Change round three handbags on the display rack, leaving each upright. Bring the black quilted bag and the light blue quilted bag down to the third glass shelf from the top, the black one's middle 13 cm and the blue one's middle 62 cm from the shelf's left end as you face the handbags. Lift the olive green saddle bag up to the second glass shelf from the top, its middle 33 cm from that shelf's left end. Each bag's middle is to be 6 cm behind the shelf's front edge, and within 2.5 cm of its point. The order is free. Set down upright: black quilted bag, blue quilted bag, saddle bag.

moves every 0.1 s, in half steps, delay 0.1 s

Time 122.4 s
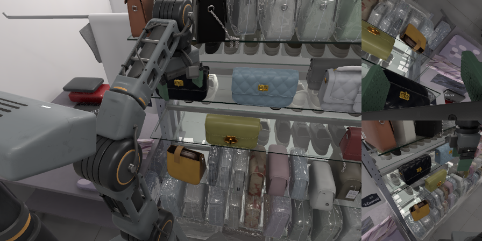C540 R493591394500600500414500448094e461584329

hold
R499514504498496499500
R499536510494492498500
R500560516491486495500
R500576523488480491500
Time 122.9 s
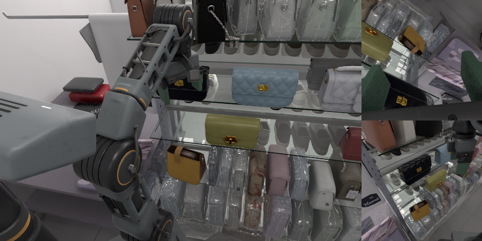C540 R493597395501600497417500445094e461584329

R499580525485476488500
R499576525483476485500
R500568523482476483500
R499556520482478481500
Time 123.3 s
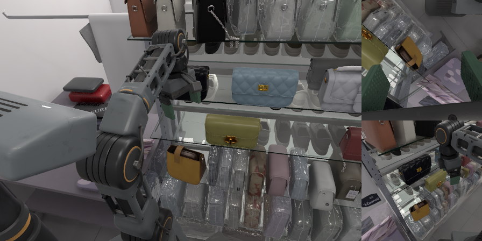C540 R494613400513598487428500431094e462584329

R498550522483478479500
R500544523483478479500
R501540521484480477500
R501538521484480477500
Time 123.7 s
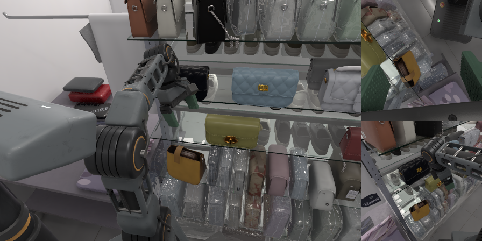C540 R494624405531592477440500420094e464583334

R499536520484480477500
R500534523486480475500
R500534523487478474500
R500534523487480474500
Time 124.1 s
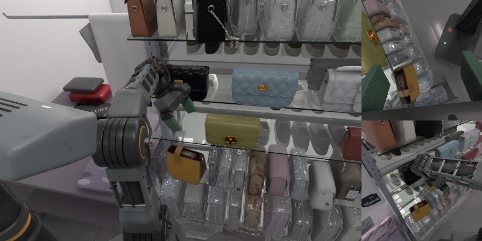C540 R494632410551581473453500412094e465583340

R500532523488480474500
R499532525490480475500
R499532525491480473500
R501532527493480471500
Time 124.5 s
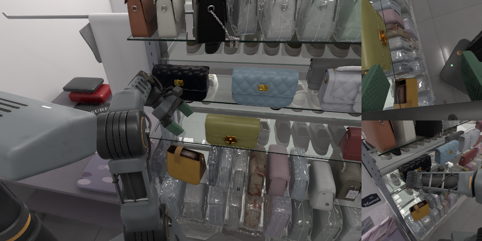C540 R494639415570567475467500406094e464584346

R501532527493480471500
R499530527493480473500
R498530529495480474500
R498530529497480474500
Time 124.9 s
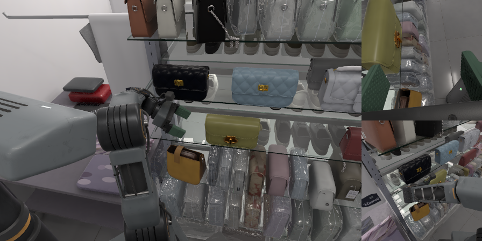C540 R494646421586548484482500402094e462585354

R498530529497480472500
R498528529499482473500
R500528529499482473500
R500530531499480473500
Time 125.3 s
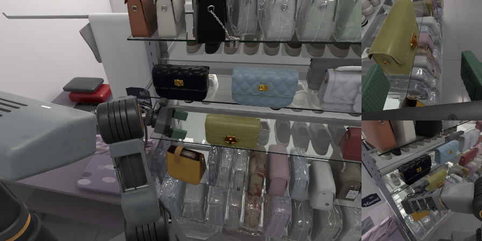C540 R494652428596529496496500400094e459588362

R497530532502480471500
R497530532502480471500
R497530532504480472500
R498528531503480474500
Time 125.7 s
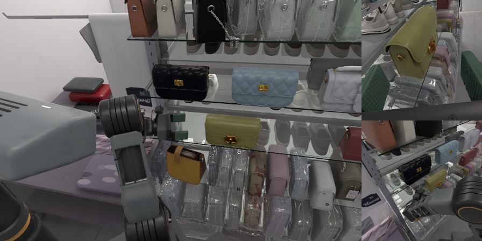C540 R493659435599508511511500401094e456593373

R496526528504482476500
R498522524506486479500
R499518520505488483500
R498514516502490486500
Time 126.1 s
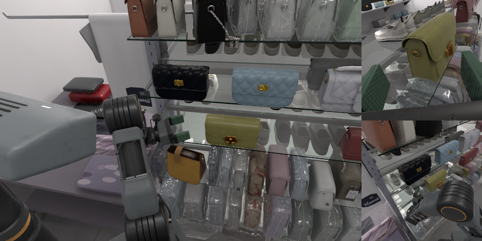C540 R493664441597490523523500403094e454599383

R497510510502494492500
R499504504501498496500
hold
hold
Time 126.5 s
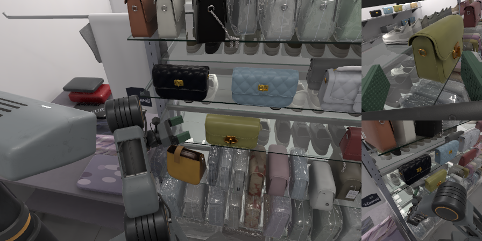C540 R492666443595484526527500404094e454602387

hold
R502500501
R506500510499510502500
R511502522499520504500
R517504529499528504500
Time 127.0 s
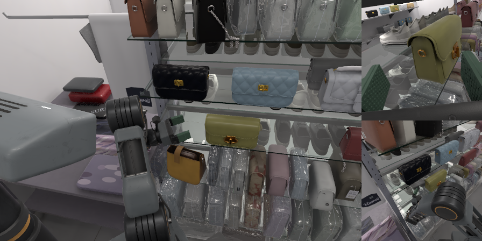C540 R493665444597485522522500402094e454603387

R523502531499534504500
R529502529501534504500
R541502524501532504500
R556504513499528502500
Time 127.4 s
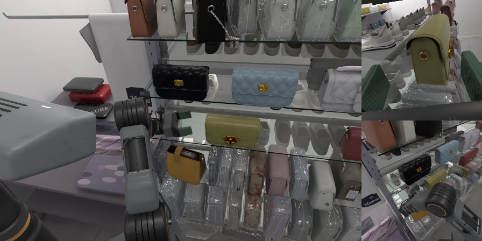C540 R499666451599489497497500400094e456610395

R568504502499524498500
R564506495499516496500
R555506488499512496500
R547506486499508496500
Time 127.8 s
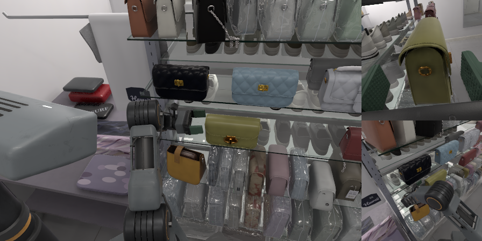C540 R513667451597487481481500402094e463615400

R543508487499506496500
R544508485499504496500
R542506484501504496500
R537504487501504498500
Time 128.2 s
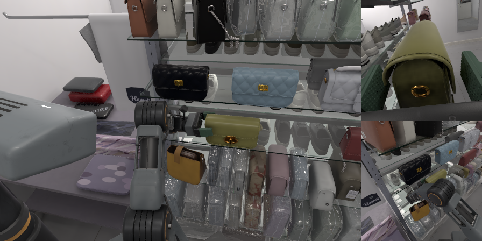C540 R523669448596484476476500403094e469617401

R532502490
R520502495
hold
hold
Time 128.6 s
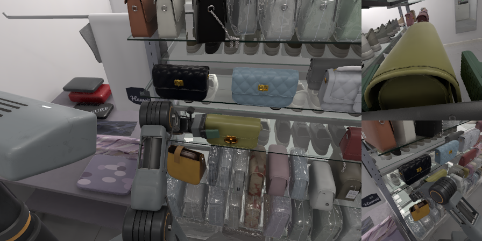C540 R528669446595483475475500403094e473617401

R500500500500500500460
R498500499500500500460
R498500499500500500460
hold
R500498500500500500460
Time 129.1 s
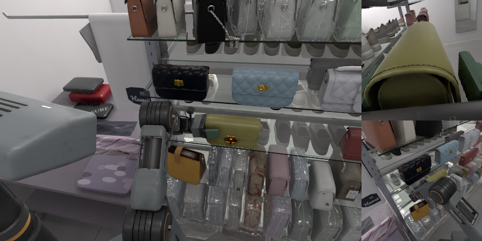C540 R528669446595483475475500403083e473617401

R500498500500500500460
R500500500500500500460
R500500500500500500490
R500502500501500498490
R500502500501500498490
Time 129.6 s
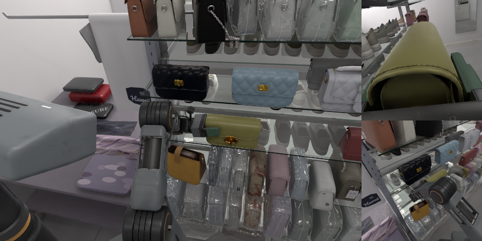C540 R528669446595483475475500403070e473617401

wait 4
R500498500
R500494500
R500488500
R500484500
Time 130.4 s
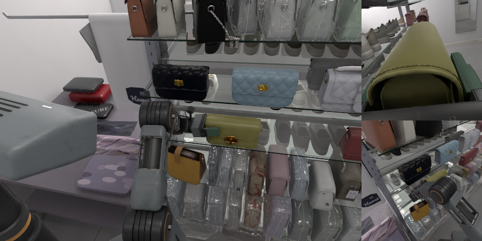C540 R528669446595483475475500403070e473617400

R500484500
R500484500
hold
hold
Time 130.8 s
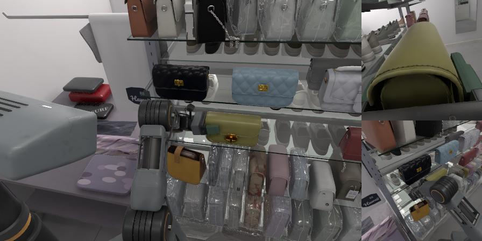C540 R528666446595483475475500403070e473615399

hold
R517492505499492498500
R537488510499484498500
R548488513501480498500
R553492517501478498500
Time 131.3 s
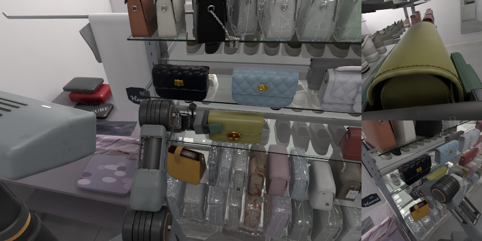C540 R532664447597483481481500402070e474614398

R555496519501478498500
R555500519499478498500
R554500521499476498500
R554498523500476500500
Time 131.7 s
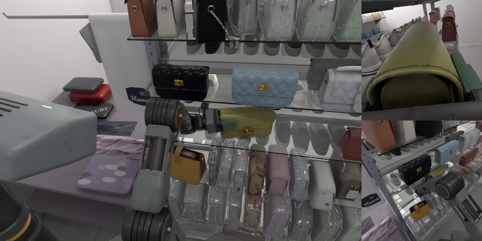C540 R544664451598482498498500400070e480613396

R554498523500476500500
R554498523501476498500
R552502522501476498500
R550506522501478498500
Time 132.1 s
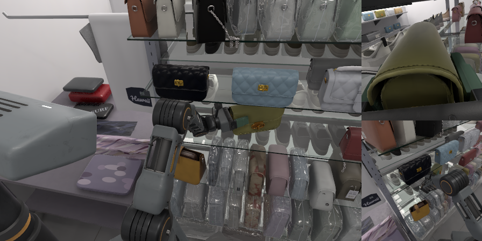C540 R556664456597483516517500401070e486612394

R546510521501480498500
R539514517501482498500
R528520512501486498500
R517520507501492498500
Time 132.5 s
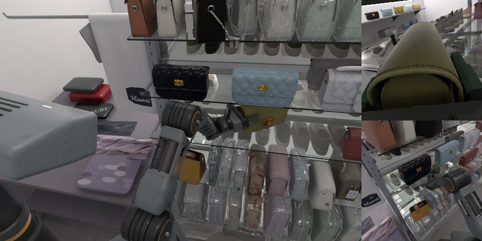C540 R566666461593482531532500405070e493615393

R507512504
R502504501
hold
hold
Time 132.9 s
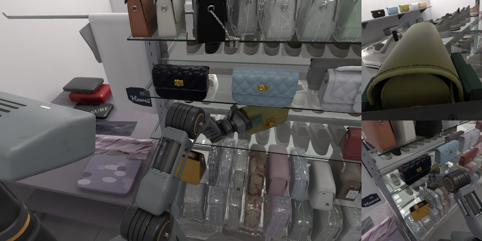C540 R568669462592482535535499406070e495617393

R500500500501500498500
hold
hold
hold
R500498500501500498500
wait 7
R500500500500500500524
hold
hold
hold
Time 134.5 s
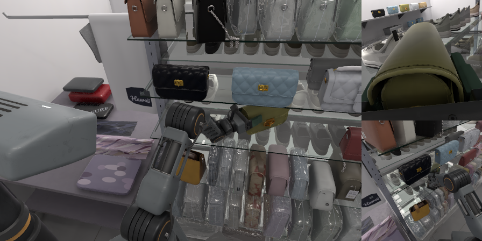C540 R568669462592482535535498406070e495617393

hold
hold
hold
hold
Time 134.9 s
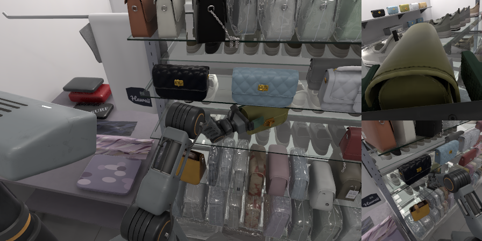C540 R568669462592482535535499406094e495617393

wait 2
R483500493501500502500
R468500489
R460498487501500502500
R458498486
R458496486499500502500
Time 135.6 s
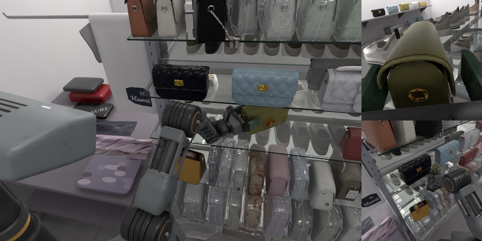C540 R562669460592483535536500407094e492614393

R456496486497498503500
R452494485
R445494483499500502500
R430494477499500502500
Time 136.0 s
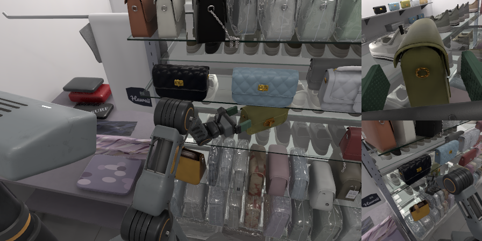C540 R551668456592485536536500407094e485608390

R417494471499500502500
R411492467
R413490468500500500500
R412484466
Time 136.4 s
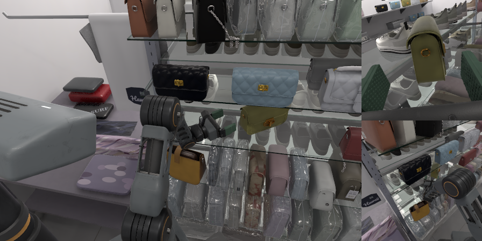C540 R535667451592487536537500407094e477604388

R411478463
R411470463
R411464463501500498500
R411458463
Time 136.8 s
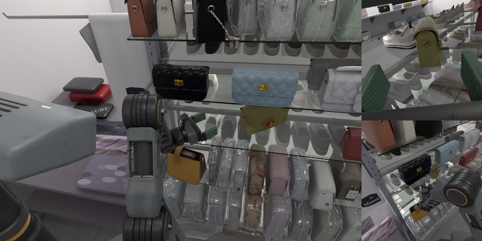C540 R515662443592487537537500407094e467597381

R410454465
R411450467
R415450470502502499500
R416448475
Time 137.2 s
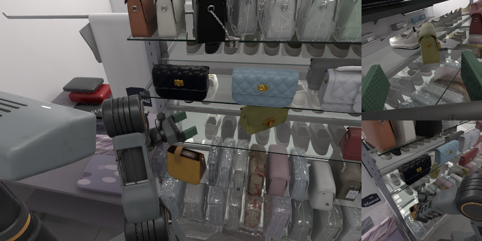C540 R496653435592486537537500407094e458591369

R417446479
R420442489500502500500
R424440498
R426436511502504501500
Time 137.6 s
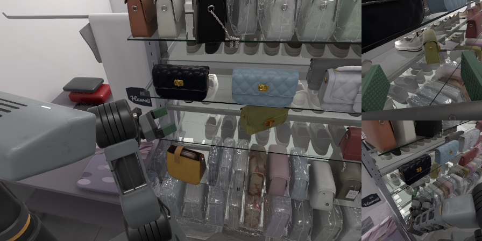C540 R478641430592486536536500407094e454587360

R432434521502504499500
R437432533501504498500
R438430543501504498500
R443432549502504499500
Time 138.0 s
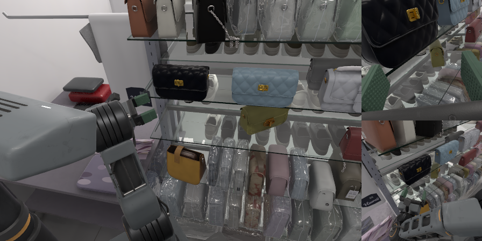C540 R463627434593486533533501406094e451587358

R449436548502504499500
R457444544501504498500
R464452540501504498500
R470460533
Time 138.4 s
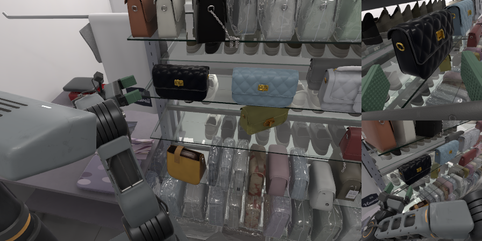C540 R451613444594485529530501405094e447591364

R479470525500502500500
R488484513
hold
hold
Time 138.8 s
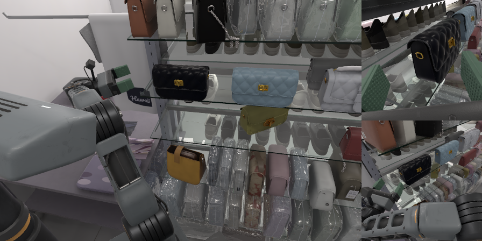C540 R447606450595485527528501404094e443593368

hold
R525506513500508500500
R549514524499516502500
R568518533498520501500
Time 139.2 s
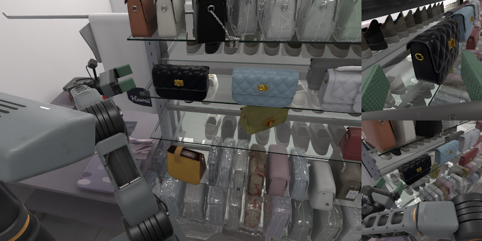C540 R450607452596485523524501403094e444594370

R575516531498522499500
R572512524498520499500
R568510517501518498500
R561506506501516498500
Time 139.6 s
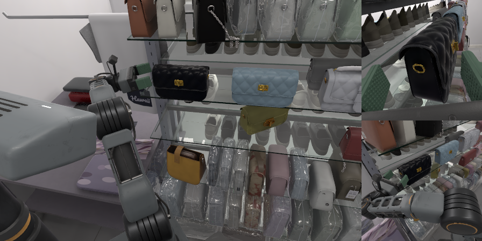C540 R466610458599485508508500400094e447597377

R552504498501514496500
R545502494499512496500
R541502493499510498500
R537502494501506498500
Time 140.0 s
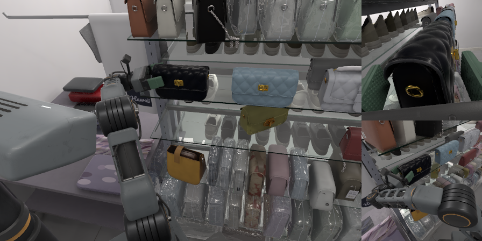C540 R477611457598483498498500400094e451598380

R532502496501504498500
R518500497
R506500500
hold
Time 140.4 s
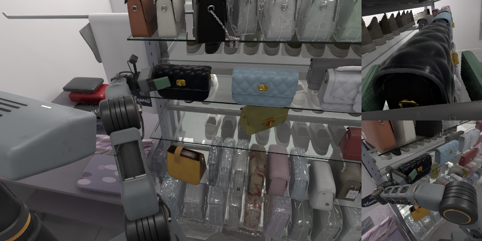C540 R482612456598482495495500400094e453598380

R500500500500500500460
R500500500500500500460
R500500500500500500460
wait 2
R500500500500500500460
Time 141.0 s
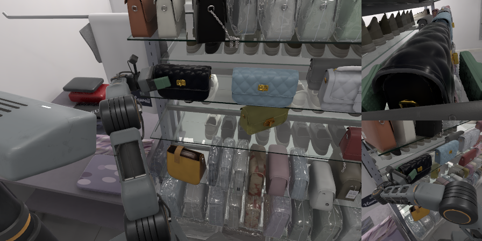C540 R482612456598482495495500400085e453598380

R502500501500500500460
R502500501500500500490
R501500502502498501490
R501500502502498501490
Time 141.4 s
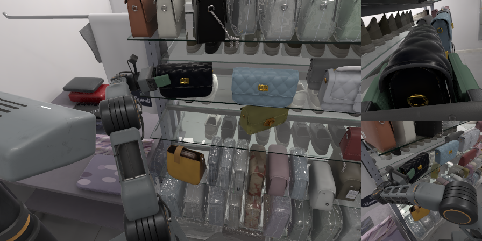C540 R482611456598482495495500400063e453598380

R502502501502500501490
R502502501500500500490
hold
hold
